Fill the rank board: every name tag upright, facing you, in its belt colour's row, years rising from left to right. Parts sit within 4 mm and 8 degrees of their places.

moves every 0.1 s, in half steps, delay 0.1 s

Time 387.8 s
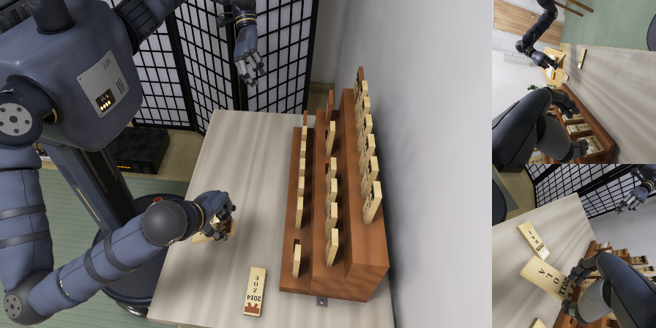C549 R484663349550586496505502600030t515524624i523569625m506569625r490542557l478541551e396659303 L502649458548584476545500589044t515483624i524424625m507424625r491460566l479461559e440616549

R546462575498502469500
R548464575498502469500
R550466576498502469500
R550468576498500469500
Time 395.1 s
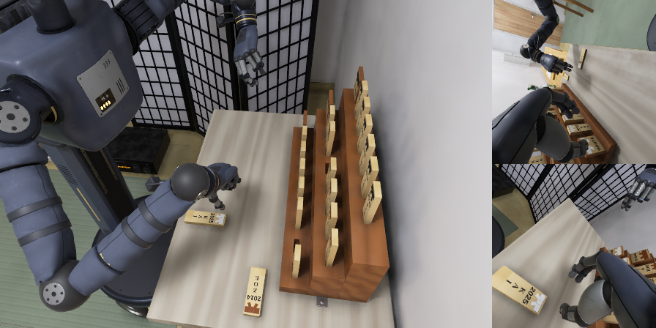C549 R476679368514599500514498599044t515518624i524576625m506576626r490541566l479539560e402661307 L502649458548584476545500589044t515483624i524424625m507424625r491460566l479461559e440616549

R488540486504500527500
R495526495504500519500
R498514498501500508500
hold
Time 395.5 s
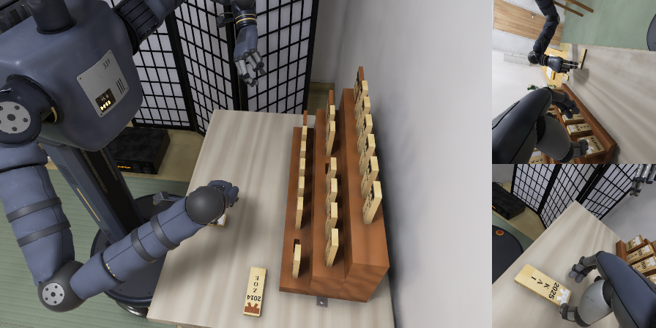C549 R473687366495600503515498599044t515518624i524576625m506576626r490541566l479539560e403661308 L502649458548584476545500589044t515483624i524424625m507424625r491460566l479461559e440616549

hold
R496518497
R496534499
R494534499
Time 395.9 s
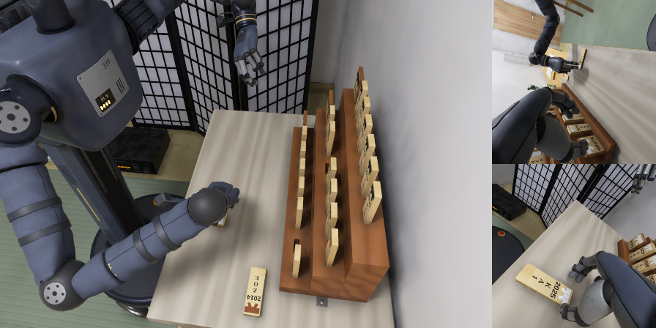C549 R473690366495600503515498599044t515518624i524576625m506576626r490541566l479539560e402662308 L502649458548584476545500589044t515483624i524424625m507424625r491460566l479461559e440616549

R496528499t500504500i500496500m500495500
R498522498t500511500i500488500m500489500
R498514498t500507499i500496499m500496499r500500499l500500499
R496506499500500500500t500501500i500498500m500499500r500499500l500501500
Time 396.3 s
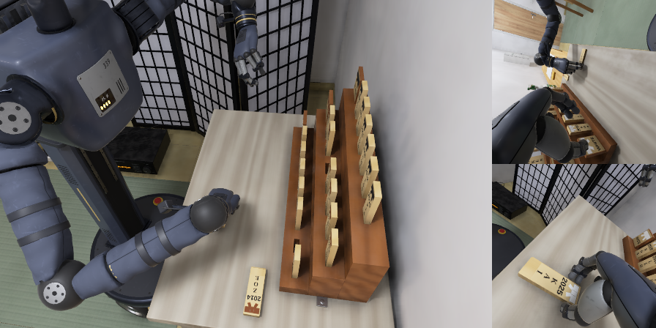C549 R473695366495600503515498599033t515522624i524570626m506570626r490541566l479539559e401663309 L502649458548584476545500589044t515483624i524424625m507424625r491460566l479461559e440616549

R496504499t500509498i499495499m500494498r500500499l500500499
Rt502521495i499488498m500488497r500500497l500500498
Rt503531490i498484496m499484494
Rr500500497l501500497
